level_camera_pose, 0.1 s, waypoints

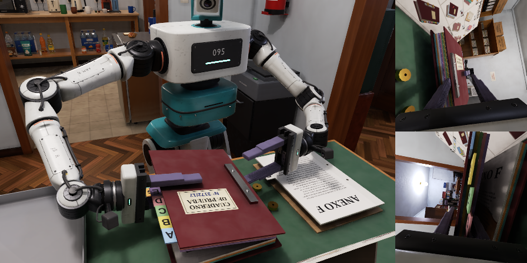R 2 431 518, 94 12 32, -11 99 -4, 42. L 136 415 578, -84 7 -53, -6 -100 -3, 65. Base. Camera 536, 1 48 88, 100 -2 0
R500608379594512532489599496042 L534604395416507447494400497065 B500500500

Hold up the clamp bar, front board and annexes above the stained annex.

R501605380595506532494600497029 L534603395416505446495400498064
